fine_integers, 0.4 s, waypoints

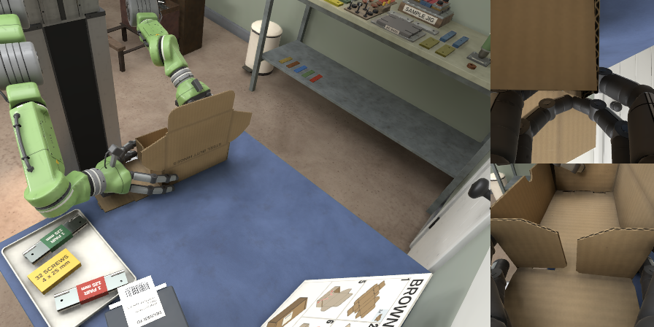R 503 -82 28, -2 96 -29, 100 2 0, 126, tips 19 -76 145, 18 77 145, -18 76 145, -18 -77 145. L 523 107 69, 85 3 -53, -3 100 1, 4, tips 18 11 145, 18 -9 144, -18 -5 142, -18 7 143. Base. Camera 1033 -434 700, -41 58 -71, 71 69 16
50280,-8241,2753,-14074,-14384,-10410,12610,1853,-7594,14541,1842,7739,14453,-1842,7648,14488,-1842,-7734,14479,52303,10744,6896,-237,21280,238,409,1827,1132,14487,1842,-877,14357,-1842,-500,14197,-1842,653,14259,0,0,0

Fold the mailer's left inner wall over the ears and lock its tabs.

50269,-8253,2760,-14070,-14394,-10410,12283,1907,-7407,14627,1842,7437,14654,-1842,7595,14543,-1842,-7743,14471,51963,10691,6944,-417,21290,347,0,1826,-70,14005,1842,427,13876,-1842,597,13800,-1842,-456,13769,1,9,1
